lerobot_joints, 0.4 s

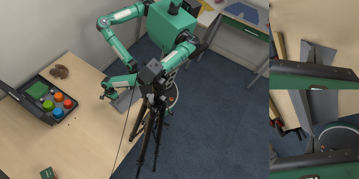R joints 86 6 -119 105 -104 39 92, 404 131 55, -8 40 -91, 17 -90 -41, 2. L joints 90 14 -126 71 -87 79 -112, 652 183 54, -8 40 -91, 18 -89 -41, 2. Torso joints 619. Base. Camera 1129 855 1418, -41 -42 -81, -81 58 11
{"right_j1.pos": 85.6, "right_j2.pos": 6.3, "right_j3.pos": -118.8, "right_j4.pos": 104.5, "right_j5.pos": -103.7, "right_j6.pos": 39.0, "right_j7.pos": 92.3, "right_grip.pos": 2, "left_j1.pos": 90.2, "left_j2.pos": 14.4, "left_j3.pos": -126.0, "left_j4.pos": 71.3, "left_j5.pos": -87.5, "left_j6.pos": 78.5, "left_j7.pos": -111.8, "left_grip.pos": 2, "t1.pos": 619.0, "forward.pos": 0.0, "left.pos": 0.0, "turn_left.pos": 0.0}

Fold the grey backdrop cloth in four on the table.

{"right_j1.pos": 83.2, "right_j2.pos": 12.0, "right_j3.pos": -119.8, "right_j4.pos": 105.8, "right_j5.pos": -104.8, "right_j6.pos": 34.3, "right_j7.pos": 87.7, "right_grip.pos": 0, "left_j1.pos": 87.3, "left_j2.pos": 7.9, "left_j3.pos": -126.7, "left_j4.pos": 63.9, "left_j5.pos": -87.3, "left_j6.pos": 81.9, "left_j7.pos": -111.8, "left_grip.pos": 0, "t1.pos": 619.0, "forward.pos": -0.1, "left.pos": 0.2, "turn_left.pos": 0.0}
